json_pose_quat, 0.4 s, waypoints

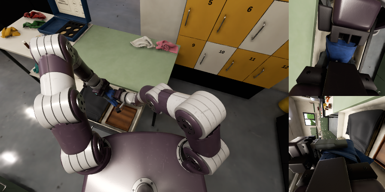R 429 230 273, 37 88 -30, 12 -37 -92, 16. L 424 215 262, 1 -33 -94, -93 34 -13, 47. Base. Head 0 60. Camera 9 2 974, 50 0 -87, 0 -100 0
{"right": {"position": [0.429, 0.230, 0.273], "rotation": [0.559, -0.805, 0.055, -0.190], "gripper": 0.016}, "left": {"position": [0.424, 0.215, 0.262], "rotation": [0.090, 0.555, -0.814, 0.144], "gripper": 0.047}, "base": [0.000, 0.000, 0.000], "head": [-0.002, 1.048]}

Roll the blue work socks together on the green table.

{"right": {"position": [0.410, 0.212, 0.231], "rotation": [0.485, -0.863, 0.021, -0.139]}, "left": {"position": [0.408, 0.194, 0.225], "rotation": [0.164, 0.586, -0.768, 0.201], "gripper": 0.046}}
